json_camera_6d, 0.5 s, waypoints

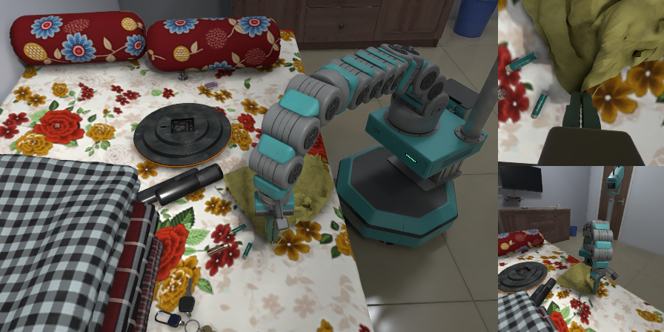R 53 162 893, 1 71 70, 100 -3 1, 2. Camera 771, -1 -71 -70
{"arm": {"position": [0.053, 0.162, 0.893], "rotation": [-0.027, -0.701, 0.713, 1.000, -0.026, 0.012], "gripper": 0.002}}

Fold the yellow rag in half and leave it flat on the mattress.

{"arm": {"position": [0.052, 0.169, 0.895], "rotation": [-0.026, -0.703, 0.711, 1.000, -0.024, 0.013], "gripper": 0.024}}
